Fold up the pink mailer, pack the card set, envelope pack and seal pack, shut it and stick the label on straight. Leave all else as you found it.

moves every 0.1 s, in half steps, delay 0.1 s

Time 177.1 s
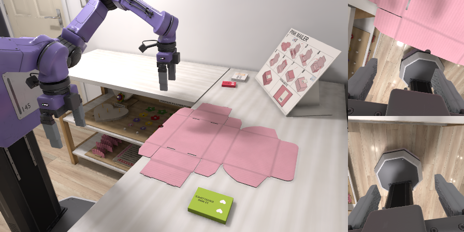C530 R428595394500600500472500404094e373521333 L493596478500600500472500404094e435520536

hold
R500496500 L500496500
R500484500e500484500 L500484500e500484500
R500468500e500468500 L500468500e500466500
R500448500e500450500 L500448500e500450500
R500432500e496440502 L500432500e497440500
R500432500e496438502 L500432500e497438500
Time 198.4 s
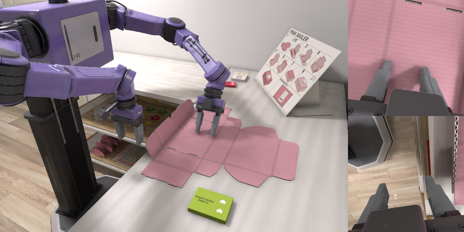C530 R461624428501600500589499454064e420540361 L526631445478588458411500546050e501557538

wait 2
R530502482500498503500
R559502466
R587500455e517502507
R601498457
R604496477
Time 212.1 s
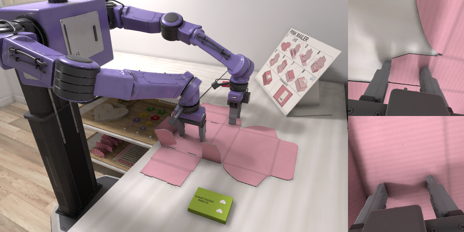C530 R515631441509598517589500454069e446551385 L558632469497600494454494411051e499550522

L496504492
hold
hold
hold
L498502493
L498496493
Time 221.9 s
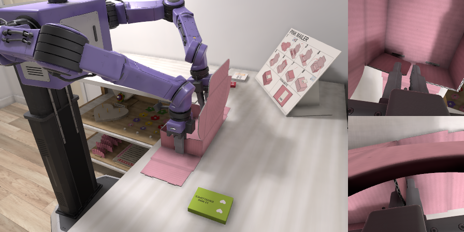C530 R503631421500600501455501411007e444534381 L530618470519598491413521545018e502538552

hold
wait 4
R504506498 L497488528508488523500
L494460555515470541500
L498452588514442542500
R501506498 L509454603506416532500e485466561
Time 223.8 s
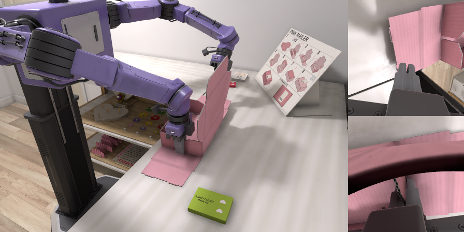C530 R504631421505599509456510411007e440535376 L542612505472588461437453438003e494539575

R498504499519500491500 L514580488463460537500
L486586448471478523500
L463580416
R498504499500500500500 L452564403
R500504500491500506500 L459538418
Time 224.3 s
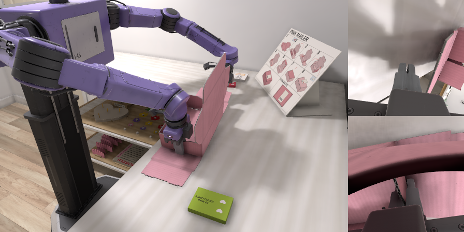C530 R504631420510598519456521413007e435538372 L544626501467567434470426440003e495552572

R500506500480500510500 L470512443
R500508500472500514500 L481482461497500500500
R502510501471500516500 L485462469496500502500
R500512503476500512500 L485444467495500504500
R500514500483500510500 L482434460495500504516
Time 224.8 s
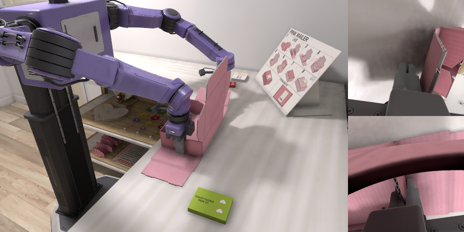C530 R504631421504600506455507411007e440535377 L539626491466566433470425441002e496552570

L478432449495500504500
L470436439495500504532e498480506
Re509508509 L466452431
L464470427497500500518
R497516498 L464492427
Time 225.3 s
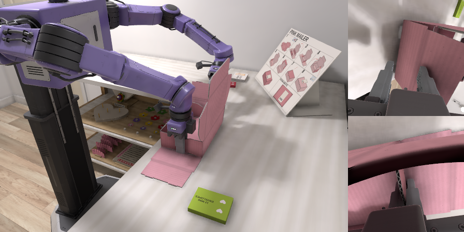C530 R504631421502600502455502411007e443534380 L534614481465563431472423443056e496548571

L468506429501500498504
R497514498 L472514440507500498500
L477516451514500495503
R495514496499500502500 L484514464523502489500
L491514476532502484497
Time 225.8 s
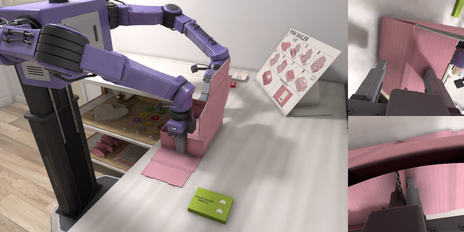C530 R504631421501600501455501411007e443534380 L528615470466565432471424442066e498547567

L495514486539502481500
L499514494543500479491
R497514498 L501516498543500479500
L503520502541500478497
L504522501538498476500
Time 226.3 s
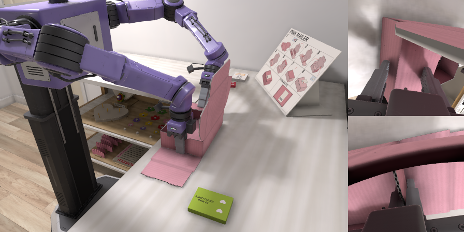C530 R504631421501600500455501411007e443534381 L527617467475584451462445425054e500538560

L506524502535494469497e503448452
L508530499534492460500
L511540498534490450496
L514544498529490440500
L515546496524490433500e475410378
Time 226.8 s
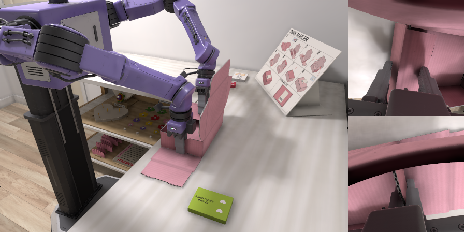C530 R504631420501600500455501411007e443534380 L528622467498596471457474414047e501527550

L517536497515492429500e464412367
L517526500505496432500e465436385
L518514506493498438500
L519504511486500448460
L519496514484500464460
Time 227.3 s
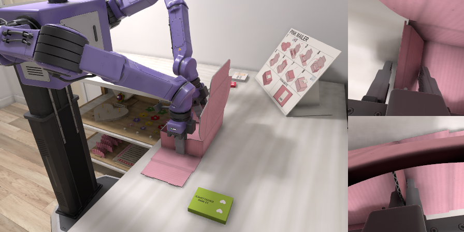C530 R504631420501600500455501411007e443534381 L530628467538591480455499411047e496513529

L517494515488500479468
R499512502502498501500 L513496509
R498512499
hold
hold
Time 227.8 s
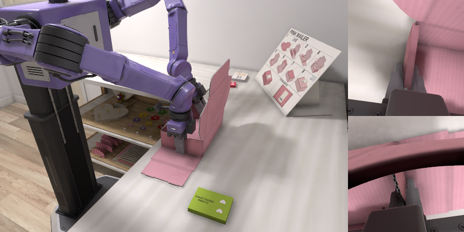C530 R504631420501600500455501410007e443534381 L532628470550583475456500410013e497515533

hold
hold
hold
L508510499495502494507
L510522497494502491500
L508532499
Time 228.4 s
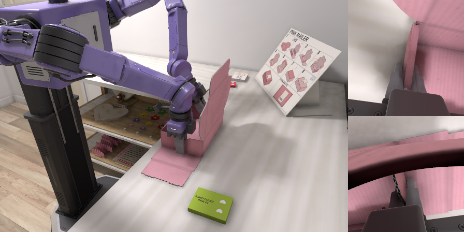C530 R504631420501600501456501410007e443534380 L532628470550583475456500410013e497515533

L507538498496500495507
L506540499498500499507
L506538499
L507536498500502497500
R500512500502500501500
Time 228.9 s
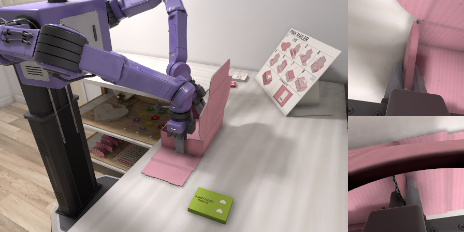C530 R504632420501600500455501410007e444534381 L532629470552581474455500410015e498518534

hold
hold
hold
R502508501502500501524 L507520500498500496490
R502496501 L504510501500500500500
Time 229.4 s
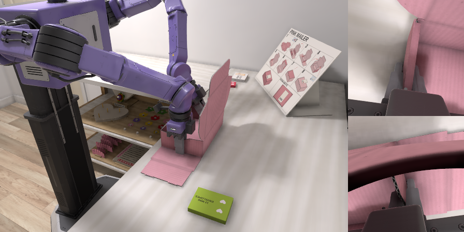C530 R504632420501600500455501411007e443534381 L532630470552582474455500411014e498517533

R502456501 L504506501
R501410498e476452482 L506506502
R496376485510498497500e451442459
R483374463520498493500e421454432
R468412432533498485500e383490402 L504506501
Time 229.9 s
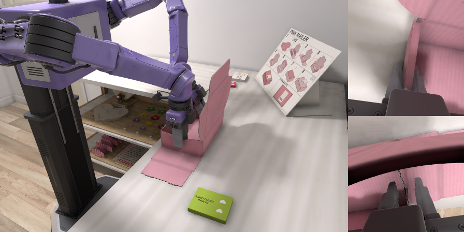C530 R504622420501600501455501411031e441529379 L532630470551582475455500411013e498517533

R455450403545498479476 L504506501
R445482385556500474500 L504506501494500501500
R439496374560500472500 L506506502488500503500
R437502372562500469500 L506506502481500506500
R440508375562500469500 L505506504477500508500
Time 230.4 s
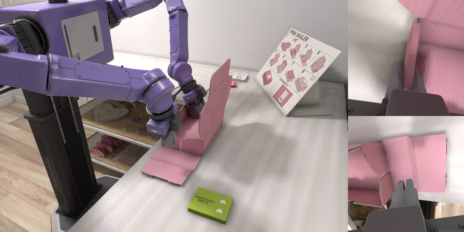C530 R494611401515593533459536416003e414532359 L532630470550582473455497411013e498517535

R449532393560500469500 L505506504476500509500
R463558418556500471500 L505506504477500508500e509530556
R491580476544500477500 L506506502484500505500
R518590530532502484500
R541582577e556548511
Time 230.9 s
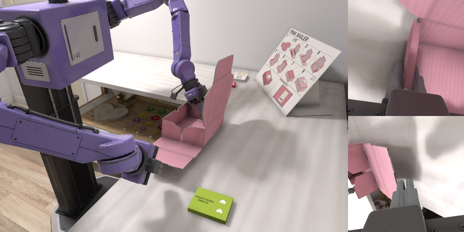C530 R486617385529573562468568435003e394543354 L533630471544581462456483412013e500520544

R548568594509502494500 L504506501500500497500
R540540584502500497500 L504506501509500491500
R530512561 L504506498517500487500
R519484541501500498500 L502508497525500483500
R516462532504500498500 L502510497526502484500
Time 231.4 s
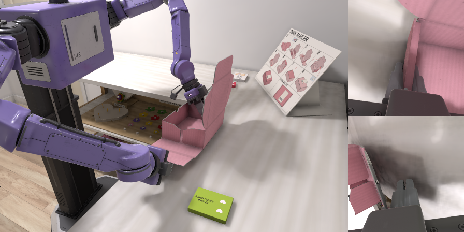C530 R493629398533566567471575440003e403550356 L533630471545582464456486411013e499519542

R517444535 L502512497521502485500
R520434540504500498515 L502514497513502489500
R528430550505500496500 L504514498508500493500
R532436561507500498525
R535452568
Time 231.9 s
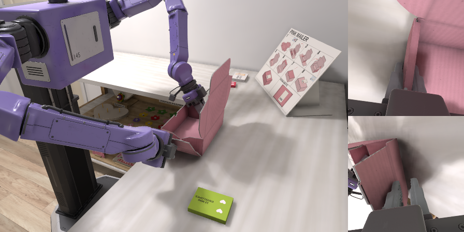C530 R497618406534564569472577442032e404546356 L532630470550583474455499411013e498516533

R537472572503500500518e539498511
R537492572500500500500e547498514
R535508570497500500504e550500517 L506514499498500496500
R531516560492500504500e553494519
R525516548487500508503 L506512499
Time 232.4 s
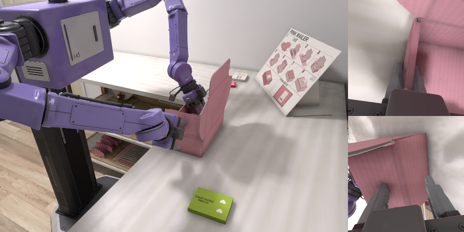C530 R503614419534563569472577443063e411545358 L532630470550583475455500411013e498516532

R518514533477498511500
R512514521469498515497
R507512510461498519500
R503514502457500521493
R503518500457500521500
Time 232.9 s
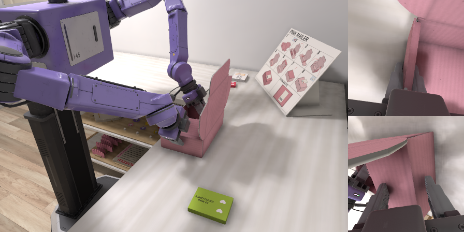C530 R506616425529574561468567433063e421539362 L532630470550583476455501411013e497516532

R502522497457502521497
R504524495457502515500e557436554
R505524494453506510497e558434563
R506532492448508504500e563424580
R508540493441510496496e575414612
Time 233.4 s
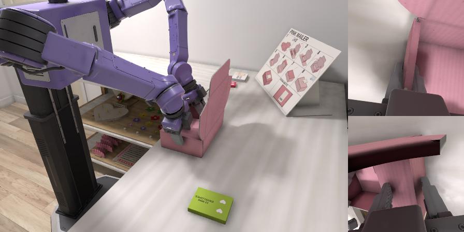C530 R506619425521592534460540418051e432525371 L532630470550583475455500411013e497516532

R510546493435510487500e582404652
R511546491431510479500e583406695
R512536487434508469500e572418724
R510526483440506464500e553444709
R507512478453504459500
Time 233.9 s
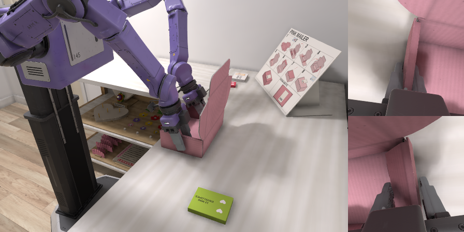C530 R508627424532594493456508410047e446509399 L532630470550583475455500411013e497516532

R503502475466502458460
R501498476480500466460
R499496477491500479469
R499500484
hold
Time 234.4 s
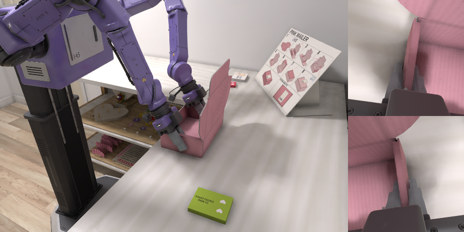C530 R507627420550583476456501410013e450506414 L532630470550583475455500411013e497516532

hold
hold
hold
hold
R500502493500498497500
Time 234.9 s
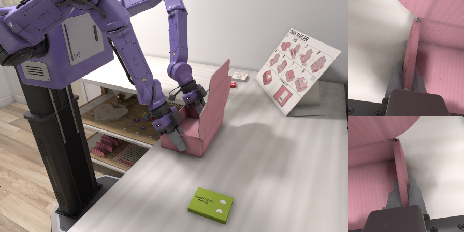C530 R507627420551583475456500410013e450505415 L532630470550583475455500411013e497516532

hold
L506512502
hold
R502502494
hold
R507502490501498498507 L510512500498500496507
R528502476e501506491 L532508484
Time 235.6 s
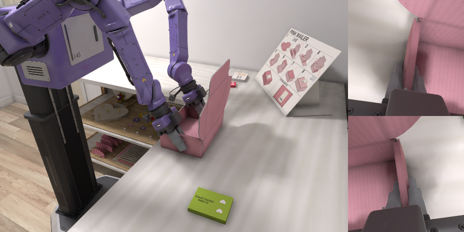C530 R507627419551582475456500410013e450506415 L532630470550583475455500411013e497516532

R555502456 L555504466498498496500
R576502439501498498500 L579502449
R587502432500498500507 L591502440498500496507
R589502429 L595502438500500497500
R588502431e516530509 L591502440
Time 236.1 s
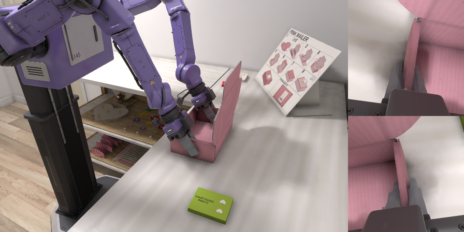C530 R516627413552582475457500410014e451508414 L540630464550583476456500410014e497517525

R578500438501498498507e516530512 L583502444498500496507
R565502448e512528501 L569502456
R543512465501498496500e507530473 L548504471496500492500
R528524478499498494500e505538452 L533508485495500489500
R513534485498500493500e505540449 L519516494
